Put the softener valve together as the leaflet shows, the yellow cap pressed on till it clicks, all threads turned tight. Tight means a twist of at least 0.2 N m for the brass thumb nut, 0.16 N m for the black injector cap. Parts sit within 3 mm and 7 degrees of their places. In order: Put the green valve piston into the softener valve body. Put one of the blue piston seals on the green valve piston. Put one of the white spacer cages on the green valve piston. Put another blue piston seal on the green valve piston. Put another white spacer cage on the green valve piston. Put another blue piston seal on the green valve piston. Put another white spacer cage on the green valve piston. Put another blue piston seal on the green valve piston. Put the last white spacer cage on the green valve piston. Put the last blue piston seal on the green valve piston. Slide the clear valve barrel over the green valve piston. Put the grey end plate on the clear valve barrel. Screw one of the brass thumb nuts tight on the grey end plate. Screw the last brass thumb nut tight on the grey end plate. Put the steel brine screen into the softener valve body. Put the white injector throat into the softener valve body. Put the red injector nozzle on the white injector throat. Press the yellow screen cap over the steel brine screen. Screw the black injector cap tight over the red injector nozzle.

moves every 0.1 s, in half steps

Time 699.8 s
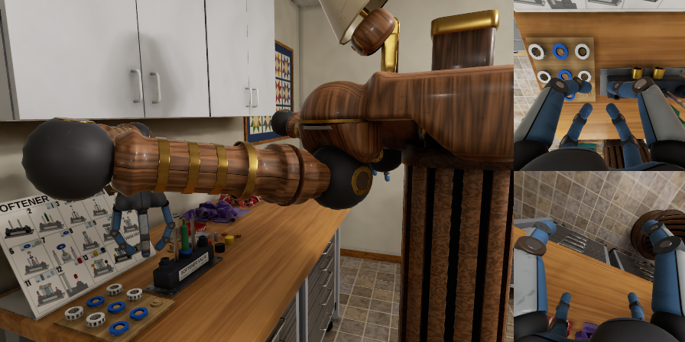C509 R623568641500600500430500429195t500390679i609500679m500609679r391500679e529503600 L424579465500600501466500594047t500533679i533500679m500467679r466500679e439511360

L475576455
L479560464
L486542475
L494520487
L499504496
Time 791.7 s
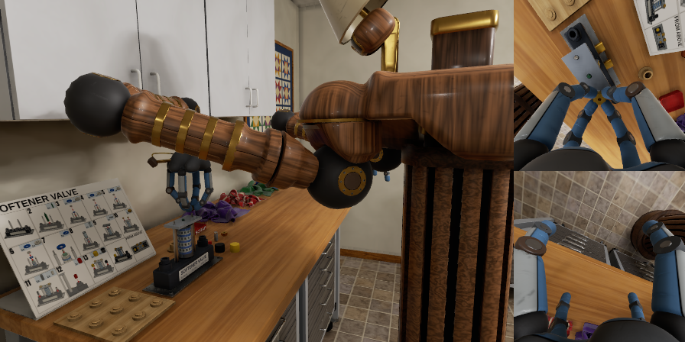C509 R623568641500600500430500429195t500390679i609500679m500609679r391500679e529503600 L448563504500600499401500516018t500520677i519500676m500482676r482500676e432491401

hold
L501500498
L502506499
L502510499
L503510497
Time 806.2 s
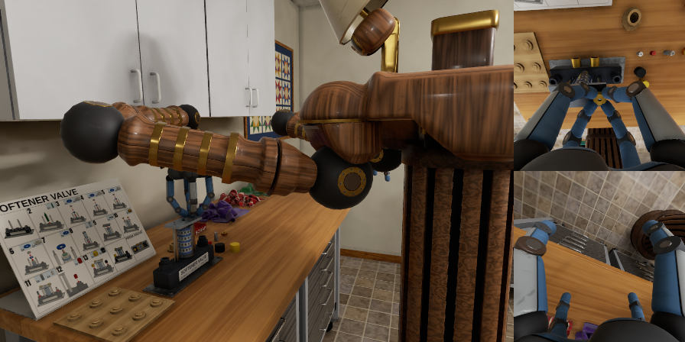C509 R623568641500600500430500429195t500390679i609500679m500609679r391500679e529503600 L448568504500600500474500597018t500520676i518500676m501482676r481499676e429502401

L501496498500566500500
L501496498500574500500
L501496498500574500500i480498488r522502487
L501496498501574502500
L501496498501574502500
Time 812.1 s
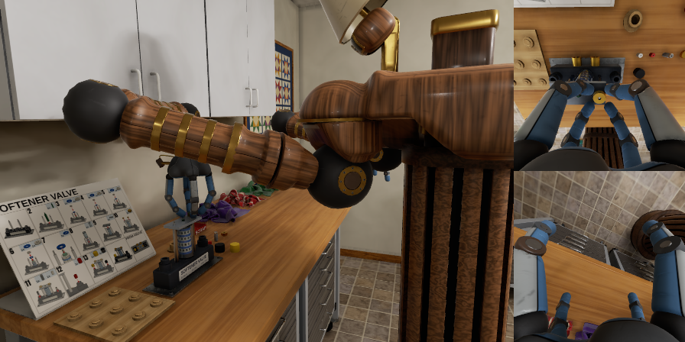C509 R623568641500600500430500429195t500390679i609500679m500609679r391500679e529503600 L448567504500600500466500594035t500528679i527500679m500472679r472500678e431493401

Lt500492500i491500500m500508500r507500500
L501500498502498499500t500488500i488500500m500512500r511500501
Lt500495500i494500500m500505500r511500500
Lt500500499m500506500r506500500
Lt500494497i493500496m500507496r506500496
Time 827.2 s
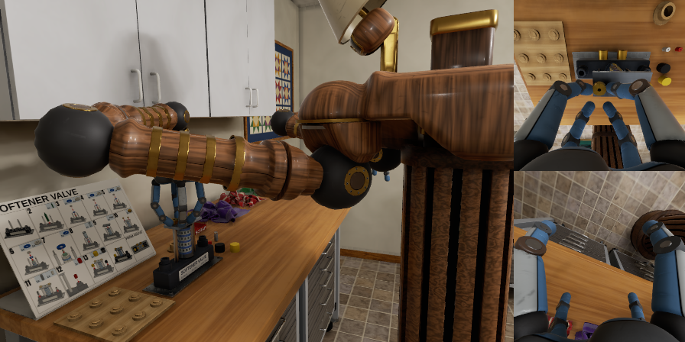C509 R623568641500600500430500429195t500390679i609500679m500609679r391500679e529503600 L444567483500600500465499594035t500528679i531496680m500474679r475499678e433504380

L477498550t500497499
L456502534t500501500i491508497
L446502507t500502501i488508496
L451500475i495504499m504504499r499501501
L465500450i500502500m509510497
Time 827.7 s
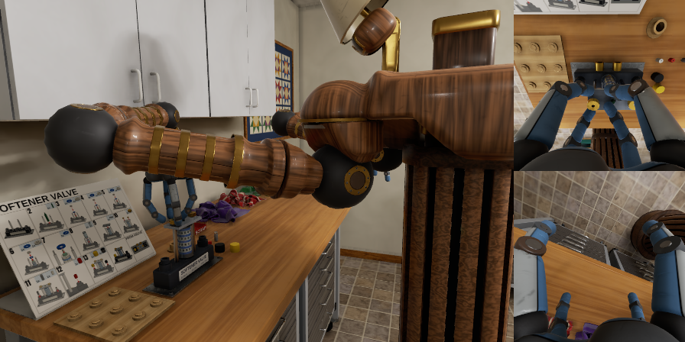C509 R624568641500600500430500429195t500390679i609500679m500609679r391500679e529503600 L436566489501600500465501594044t500526678i526499678m488463682r474500678e431505384

L491500440m509515495
L523500443m504506498
L547502461m502500500r509491497
L556500486r513490495
L554500520r506494498e488500537
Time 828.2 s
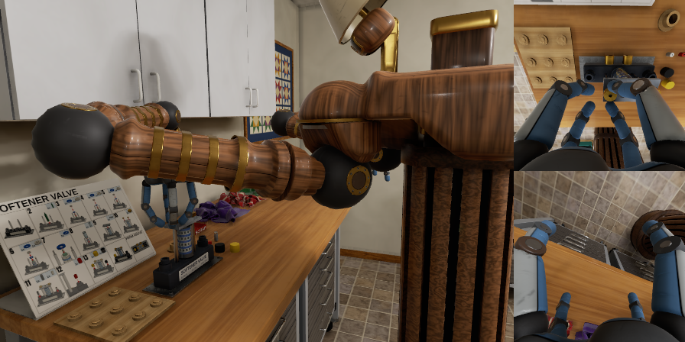C509 R623568641500600500430500429195t500390679i609500679m500609679r391500679e529503600 L440566479499600501465498593044t500538683i526500679m500474678r473502678e434504374

L544500543t500487496r500498500
L511498551t500487495
L479498550t500496499
L456502534t500501500i491510497
L446502509i488510496
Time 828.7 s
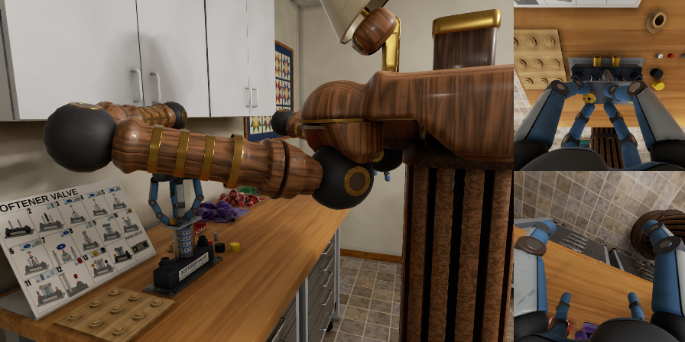C509 R623567640500600500430500429195t500390679i609500679m500609679r391500679e529503600 L441566489500600500465500594032t500524678i533496681m500473679r474500678e431504386

L451500475i495503498m504504499
L463502450i500500501m508510498
L491500440m509514496
L522500446i501499501m505506498
L532502482m503501500r508489499
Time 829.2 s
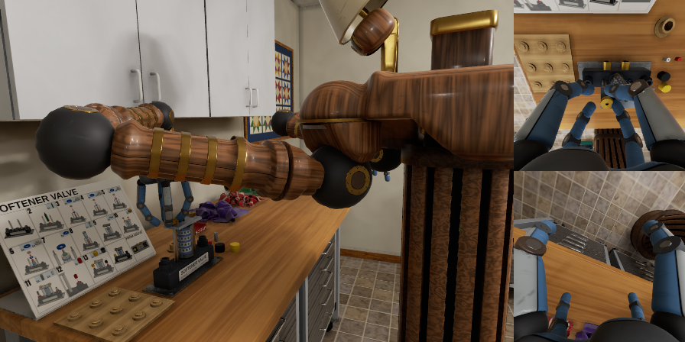C509 R623568641500600500430500429195t500390679i609500679m500609679r391500679e529503600 L434566482501600501465499594032t500526678i527500679m498474679r465513681e434505376

L527500521m501498501r512487497
L516498527r510493497
Lm499499500r503498498
Lr499501500
hold
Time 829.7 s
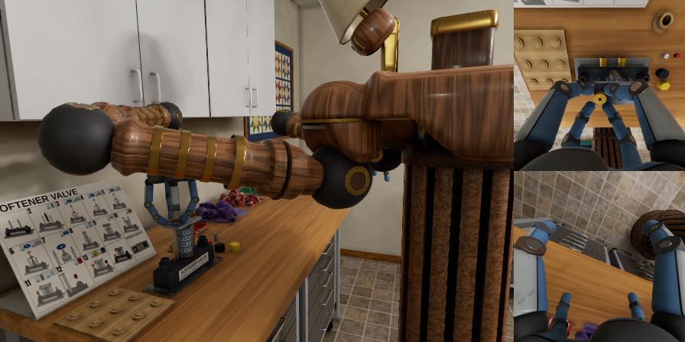C509 R623568641500600500430500429195t500390679i609500679m500609679r391500679e529503600 L439567484500600500465500594033t500527679i527500679m500474679r476498678e433504380

L505498494r498502501
L518500476
L531500464
L535500492t500499500r499500500
L529502527t500492498
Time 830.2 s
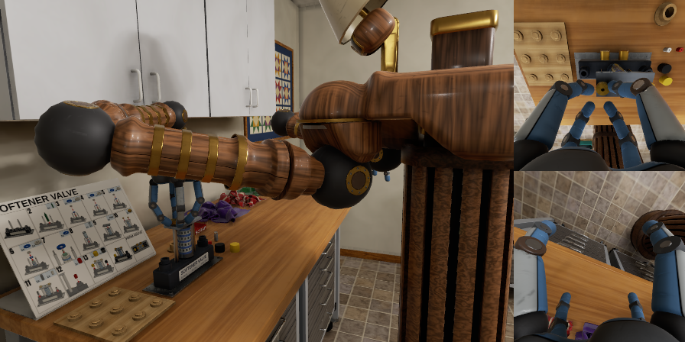C509 R623568641500600500430500429195t500390679i609500679m500609679r391500679e529503600 L444566482500600501466499594039t500532681i527500679m500474679r474500679e434503377

L501500548t500492497
L475500551t500498499
L454500534i494508498e489516532
L445500512t500502500i490511496
L452500477i495506498m504504499
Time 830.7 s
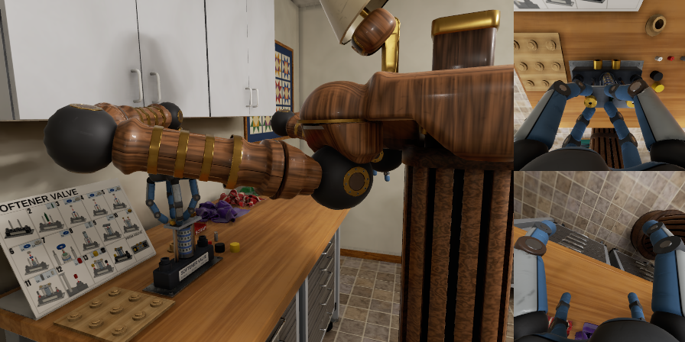C509 R623568641500600500430500429195t500390679i609500679m500609679r391500679e529503600 L437566490501600500465501594042t500526678i527497679m489464681r473500679e431504386

L465500450i499503500m508510497
L491502440t500500501i501501501m509514496
L523500443m505506498
L547502461m503501500r509489498
L556500486m501499501r513489496
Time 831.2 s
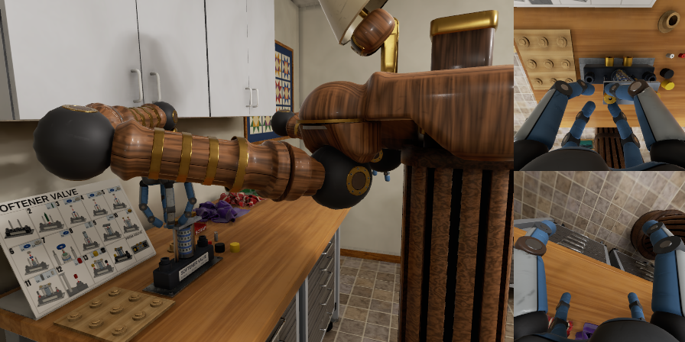C509 R623568641500600500430500429195t500390679i609500679m500609679r391500679e529503600 L437566479500600501465499594037t500531681i526500679m501475678r470502680e434505374

L554500522t500495498r505497498
L544500543t500486495r501500500
L509498552t500487495m500499500r498501501
L477498550t500497498
L454502534t500501500i491511497r499501500
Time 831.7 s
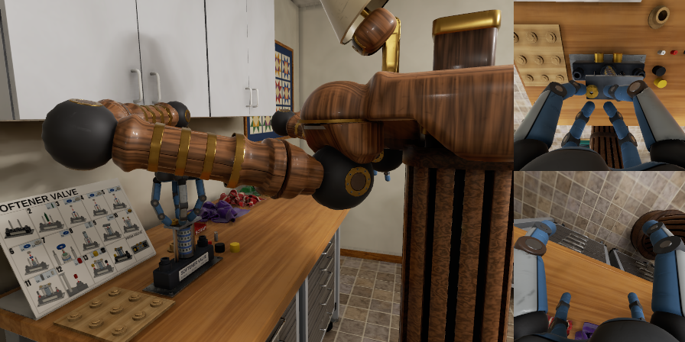C509 R623567640500600500430500428195t500390679i609500679m500609679r391500679e529503600 L442566488500600500465500594031t500524678i536491682m500473679r474499679e432503385

L446502509t500503501i487510496
L451500475i495503498
L464500448i499500500m508510497
L491500440i502499500m509515495
L523500443m505506498e513510452
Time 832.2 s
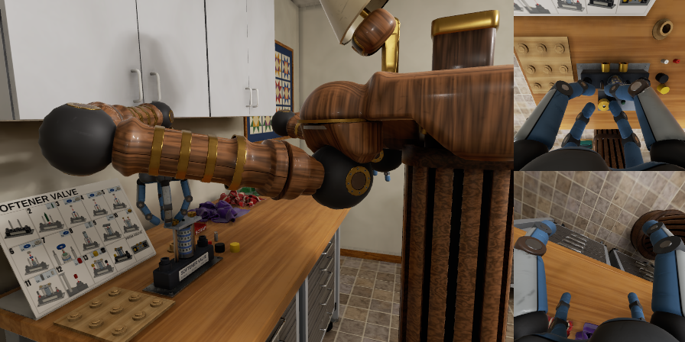C509 R623568641500600500430500429195t500390679i609500679m500609679r391500679e529503600 L434566483501600501465499594034t500527679i525501678m498473679r466511681e433504378

L547502461m503500500r509492498
L556500486r513491496
L554500522r506495498
L544500543t500486496r500497500
L511498551t500487495
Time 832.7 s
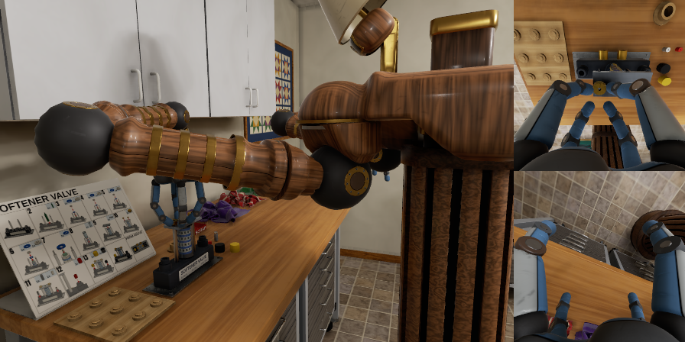C509 R623568641500600500430500429195t500390679i609500679m500609679r391500679e529503600 L444566483500600500465499594035t500528679i531497680m501474679r475499678e433503380

L477500550t500496498
L454502534t500501500i490511498
L446502509i488511497
L451500475t500502501i495503499
L463500450i499500500m508510497
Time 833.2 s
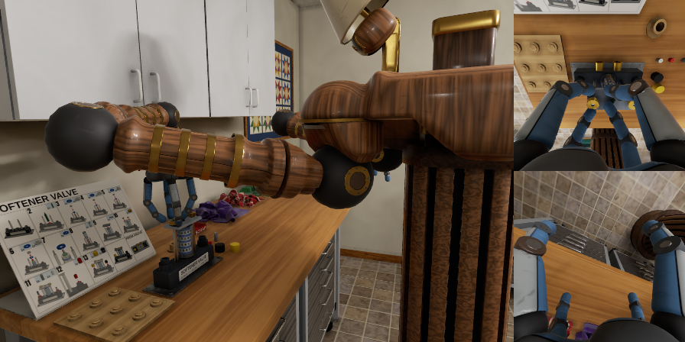C509 R624568641500600500430500429195t500390679i609500679m500609679r391500679e529503600 L435566488501600500465501594043t500526678i525501678m488463682r474499679e432504384

L491500440i501499500m511514496
L520502446i501499500m505506498
L532506482m503500500r508489497
L530508518m501498501r510482498
L517504522r509488497
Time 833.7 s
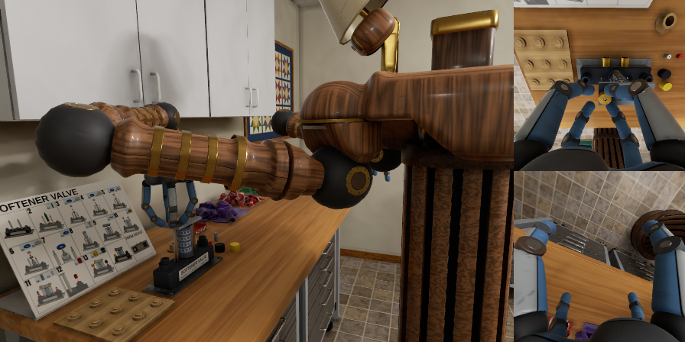C509 R623568641500600500430500429195t500390679i609500679m500609679r391500679e529503600 L438567483500600501465499594033t500527679i526500679m501474678r473501679e433504378

L505500511t500501500i498500500m499502500r504497499
Li492500500m500508500r506501500
L501498498500502500500t500501500i492500500m500508500r507502501
Lt500495498i495500496m500506496r505502497
Lt500488495i486500490m499514490r513501491
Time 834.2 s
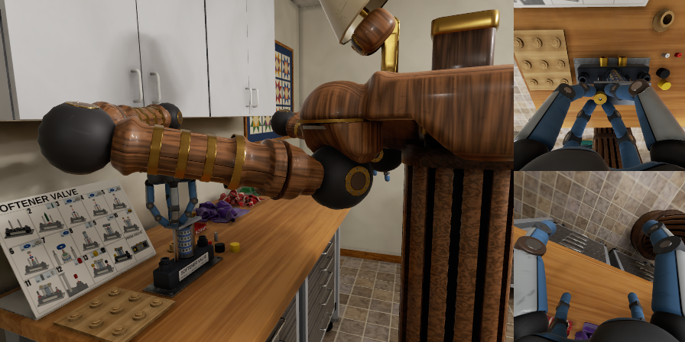C509 R623568641500600500430500429195t500390679i609500679m500609679r391500679e529503600 L439567484500600500466500594028t500526678i522499679m501479679r479500679e433504380

Lt500482491i478501484m499522484r522500484
Li480500487m500520487r522500486
hold
hold
L502496499500530500500
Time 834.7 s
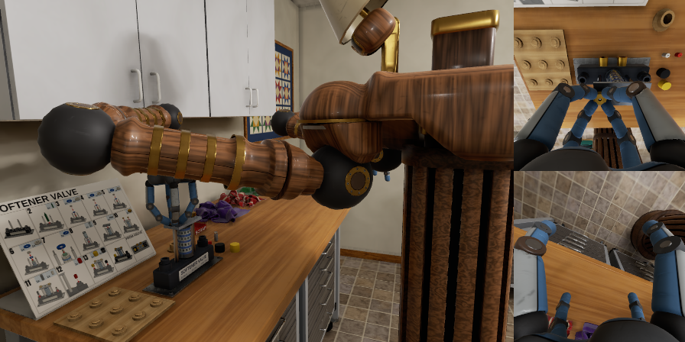C509 R623568641500600500430500429195t500390679i609500679m500609679r391500679e529503600 L439568484500600500466500594017t500520676i518499675m500483675r481500676e433504380

L502496499500562500500
L502496499500574500500
L502496499500574500500i482503489m502519488r521498487e492532507
L502496499500574500500
L503496497500574500500i482505489m504519488r521495486
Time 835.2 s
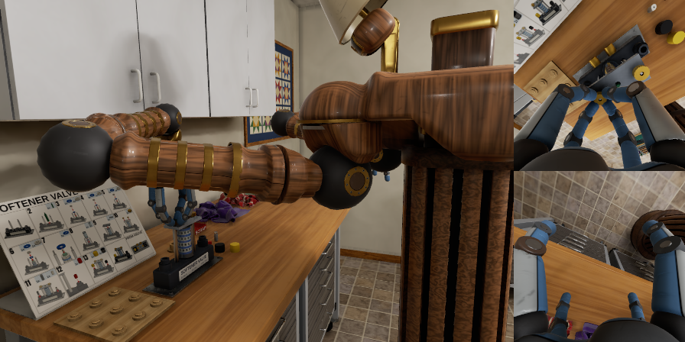C509 R623568641500600500430500429195t500390679i609500679m500609679r391500679e529503600 L439568484501600500536500593018t500520676i517496675m497482675r480503676e431510381

L503496497500574500500
L503496497500576500500i483507489m507519488r521493486
L502496499501576502500i482510489m508519488r520491487e501484504
L502496501500570500500i482513489m509518489r518493490e502476499
L502496501500542500500
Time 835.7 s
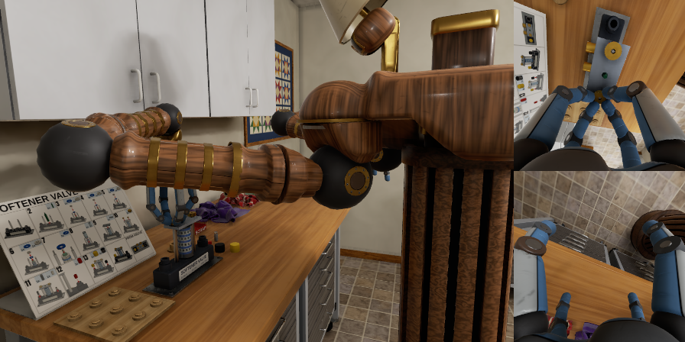C509 R623568640500600500430500429195t500390679i609500679m500609679r391500679e529503600 L439567484500600500585500552017t500521676i517492675m497484674r483502675e431510381

L502498501500516500500t500486492i482517489m508516490r517493491
Li482518489m509516490r517492490
Li482519489r518491489
L502498499500500500500i482520488m509516490
Li482521487m509515490r517490489
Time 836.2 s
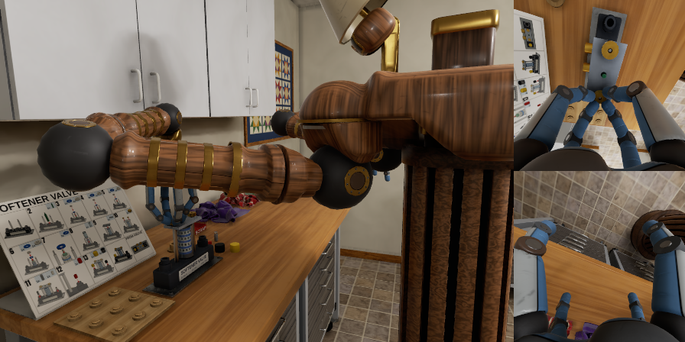C509 R623568641500600500430500429195t500390679i609500679m500609679r391500679e529503600 L438567484500600499586500550017t500521677i517493675m499485674r482502675e431510381

hold
hold
L504500499t500487492i482511489m504512493r515492491
Lt500495497i492498496m503505497r507497496
Lt500501500i499496500m500501500r500501500
